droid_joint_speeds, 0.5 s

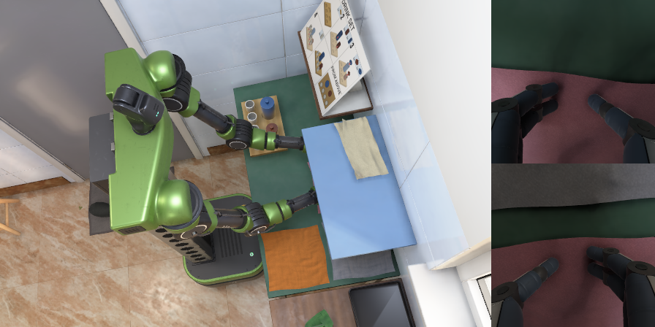R joints -14 21 61 -16 -44 -156, 642 -99 17, 1 -1 -100, -100 3 -1, 34, tips 0 -27 145, 12 25 147, -12 25 146. L joints -14 22 60 -12 -43 -162, 648 96 17, 0 1 -100, 100 -4 0, 36, tips 0 27 146, 12 -26 147, -12 -26 147. Torso joints 678. Base. Camera 350 -612 1825, -6 40 -91, 98 -16 -13

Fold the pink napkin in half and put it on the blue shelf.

[0.00, 0.01, -0.02, 0.01, 0.00, -0.01, 0.70, 0.000, -0.003, 0.000, 0.000, 0.002, 0.000, 0.000, 0.000, 0.000, 0.00, 0.01, -0.01, 0.00, 0.00, 0.00, 0.72, 0.000, 0.000, 0.000, 0.000, 0.000, 0.000, 0.000, 0.000, 0.000, -0.001, 0.000, 0.000, 0.000]
